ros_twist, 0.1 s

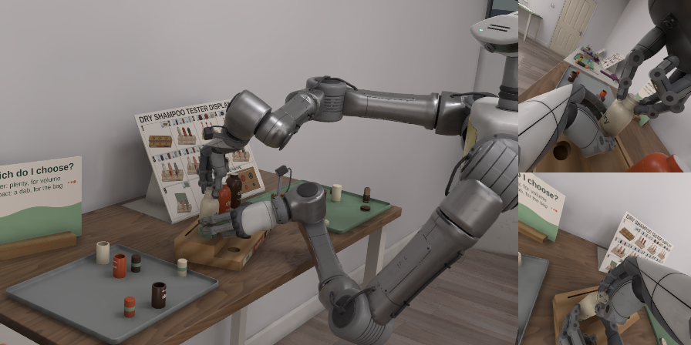R 677 67 1003, 1 1 -100, 69 -72 0, 18, tips 16 33 134, 26 68 135, 7 67 135, -11 47 61. L 673 69 926, 91 -17 -37, -18 -98 1, 38, tips 14 -23 134, 26 -77 135, 7 -78 135, -11 -46 60. Base. Camera 214 1503 1497, 23 -93 -28, -96 -26 7

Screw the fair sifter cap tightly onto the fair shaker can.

right_twist: {linear: {x: 0.000, y: 0.000, z: 0.000}, angular: {x: 0.00, y: 0.00, z: 0.00}}
right_gripper: {position: 0.004}
right_thumb: {thumb_x: 0.000, thumb_y: -0.090, thumb_z: 0.030}
right_index: {index_x: 0.010, index_y: 0.050, index_z: 0.018}
right_middle: {middle_x: 0.001, middle_y: 0.036, middle_z: 0.016}
right_ring: {ring_x: 0.000, ring_y: 0.000, ring_z: 0.000}
left_twist: {linear: {x: 0.000, y: 0.000, z: 0.000}, angular: {x: 0.00, y: 0.00, z: 0.00}}
left_gripper: {position: 0.023}
left_thumb: {thumb_x: 0.000, thumb_y: 0.000, thumb_z: 0.000}
left_index: {index_x: 0.000, index_y: 0.000, index_z: 0.000}
left_middle: {middle_x: 0.000, middle_y: 0.000, middle_z: 0.000}
left_ring: {ring_x: 0.000, ring_y: 0.000, ring_z: 0.000}
cmd_vel: {linear: {x: 0.000, y: 0.000}, angular: {z: 0.00}}
